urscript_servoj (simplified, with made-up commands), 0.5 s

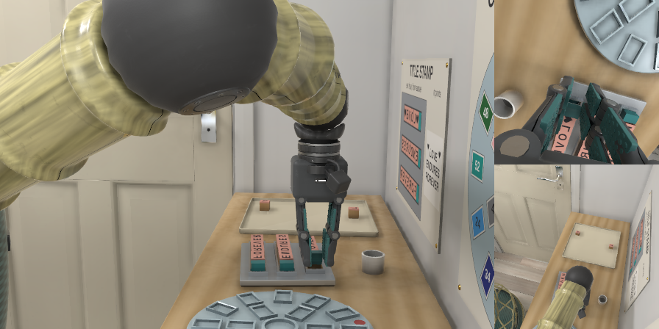R joints 138 58 46 119 -69 -78 166, 624 -313 856, 0 0 -100, -89 46 0, 21. Torso joints 419. Camera 147 -1005 1150, 45 87 -18, 89 -46 -1
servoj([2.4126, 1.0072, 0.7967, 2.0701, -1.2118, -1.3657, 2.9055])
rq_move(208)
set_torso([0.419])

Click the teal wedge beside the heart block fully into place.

servoj([2.3900, 1.0051, 0.7838, 2.0775, -1.2357, -1.3365, 2.9137])
rq_move(229)
set_torso([0.418])
